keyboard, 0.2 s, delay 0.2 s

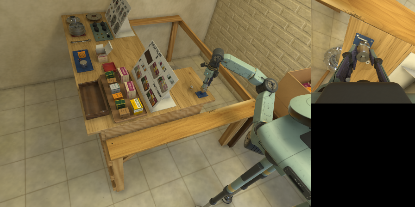R 451 941 989, 0 100 0, -71 0 -70, 33. Base. Camera 1048, 8 77 64, 99 -10 0

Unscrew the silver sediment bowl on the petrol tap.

> q24 x8
